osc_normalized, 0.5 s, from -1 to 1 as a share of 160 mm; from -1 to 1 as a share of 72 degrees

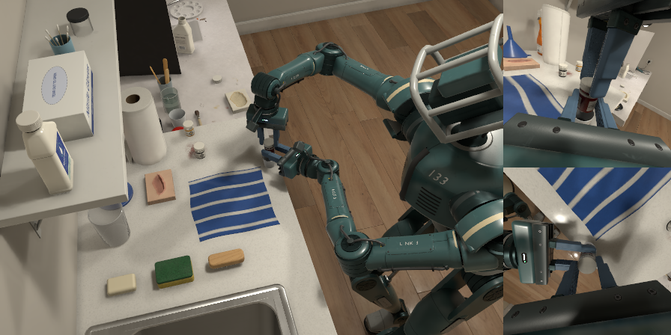R 425 -331 108, -1 0 -100, 88 -47 -1, 32. L 426 -332 70, 63 -77 -14, -77 -64 0, 28. Camera 633 722 1196, -9 -66 -74, -97 21 -7

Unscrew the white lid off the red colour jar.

[-0.001, -0.004, 0.008, 0.007, -0.001, 0.828, 1.00, 0.000, 0.000, 0.000, 0.000, 0.000, 0.000, 0.99]
